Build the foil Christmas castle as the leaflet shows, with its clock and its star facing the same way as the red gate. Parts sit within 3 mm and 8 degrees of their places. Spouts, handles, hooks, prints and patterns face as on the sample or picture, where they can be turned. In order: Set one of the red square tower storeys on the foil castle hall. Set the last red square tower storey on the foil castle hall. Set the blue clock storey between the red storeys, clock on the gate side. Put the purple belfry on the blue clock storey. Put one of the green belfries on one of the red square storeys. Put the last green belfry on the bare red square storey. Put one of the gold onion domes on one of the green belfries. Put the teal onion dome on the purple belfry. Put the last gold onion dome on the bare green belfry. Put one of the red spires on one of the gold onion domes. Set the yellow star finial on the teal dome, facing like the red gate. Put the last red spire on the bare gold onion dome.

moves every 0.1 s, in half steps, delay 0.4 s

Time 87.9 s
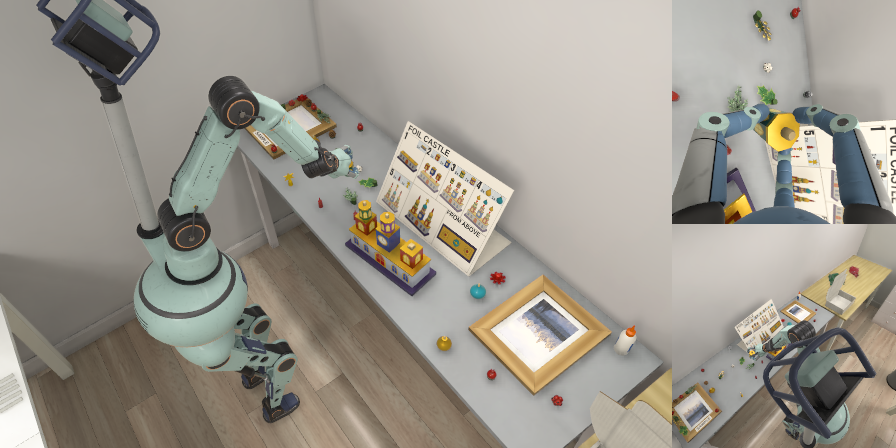C549 R482820589532566567593464491035t500472646i517510645m475515646e418705526

R565476416497518498500
R563478417497516498500m519484490
R563478417497516498500
R563476417497516498500
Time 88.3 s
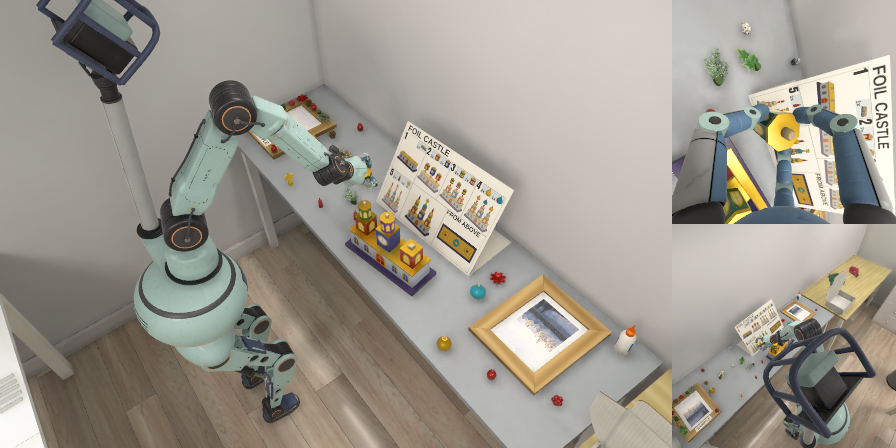C549 R497815572541567562591464479035t500472646i517510645m475515646e419704519

R562476414495518497500
R559478412495516497500t499517493i487491494
R554478411495516497500
R552476412495516497500
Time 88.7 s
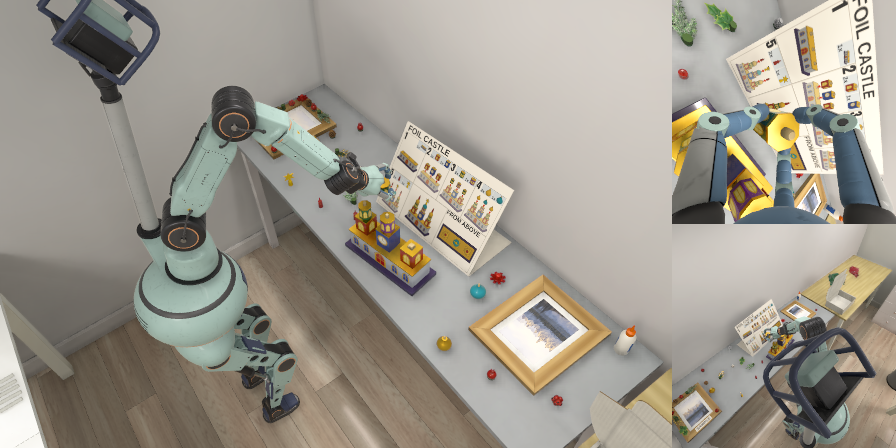C549 R511810553548568555587463469035t500472646i517510645m475514646e421704513

R542476412494516498500
R528482415494516501500
R504494425496514502500
R487514438498512506500
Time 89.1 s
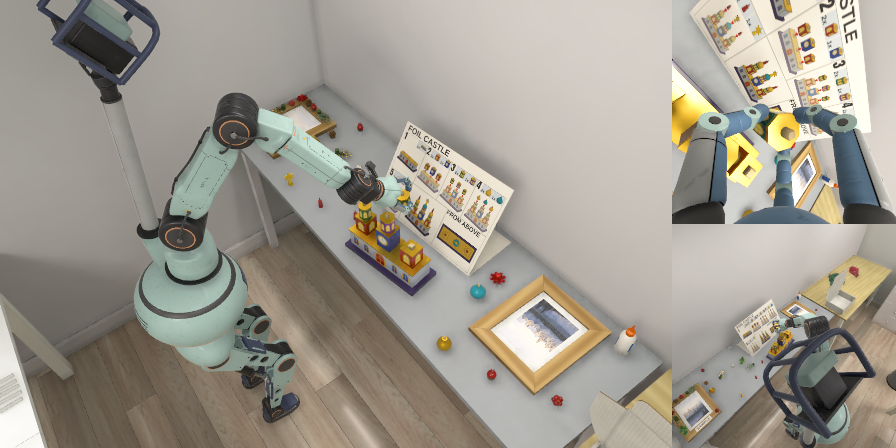C549 R524805534556569546582460460035t500472646i517510645m475514646e424705507

R484542457499508512500
R488564475500506514500t499518493i488491494m520484489
R495564489499504512500
R500544497500500507500t499515494i492493496m517486491
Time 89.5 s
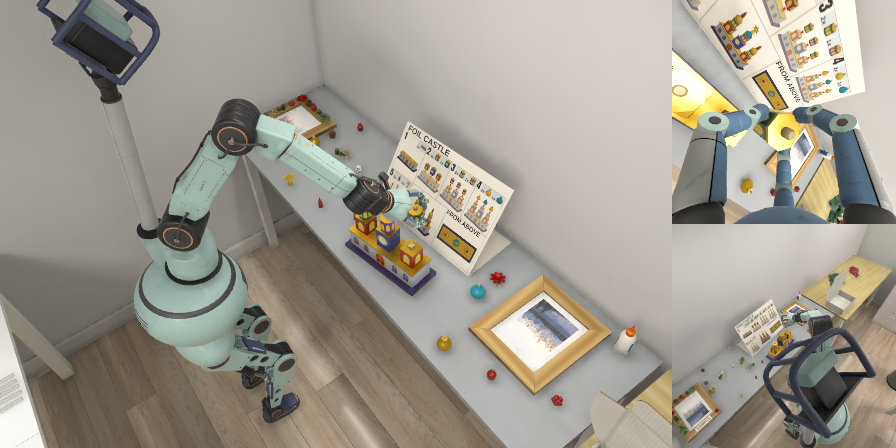C549 R528803516559571538578459453035t500472646i517510645m475514646e423705503

R500526500499500504500t499513495i496495498m514488493
R500514500t499514495
R500506500t499515494i493494497m515487492
Rt499517493i490493496m517486491
